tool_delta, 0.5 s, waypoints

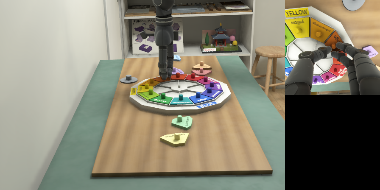R 62 445 1366, -1 100 0, 18 0 98, 5, tips 0 -14 176, 15 20 178, -15 6 175. Base. Camera 510, -2 36 93, 100 4 0

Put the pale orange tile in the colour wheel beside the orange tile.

R493511473500500499521t500489500i500504500m500517503 B500500500
